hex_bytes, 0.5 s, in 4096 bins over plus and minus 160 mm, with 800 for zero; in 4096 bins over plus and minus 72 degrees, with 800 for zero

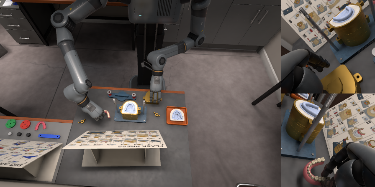R -236 863 353, 0 100 1, 81 0 -59, 0, tips 16 37 124, 24 57 125, 6 44 65, -13 42 57. L 77 863 503, 1 100 0, 6 0 100, 96, tips 17 11 122, 29 -103 125, 6 -105 125, -18 -105 121. Base. Camera 926, 0 86 50, 100 0 0

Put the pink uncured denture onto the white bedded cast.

80D7FD26F8007FA801FFF80180C7FE8008008008008077ED7FE80D7F3800800800800800800000800800800800800800800800800800800800800800800
